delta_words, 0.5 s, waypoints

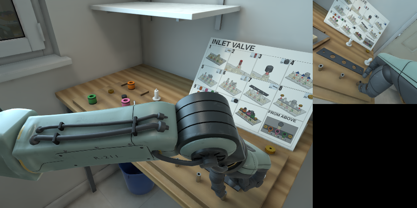R 149 377 272, 0 100 0, 84 0 54, 10, tips 19 35 149, 21 77 151, 8 52 90, -13 48 79. Base. Camera 448, -1 52 86, 100 2 0

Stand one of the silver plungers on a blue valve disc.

R down 23 away 1 tipaway 0 close 9t500506500i500493500m500500499r500500500 B500500500
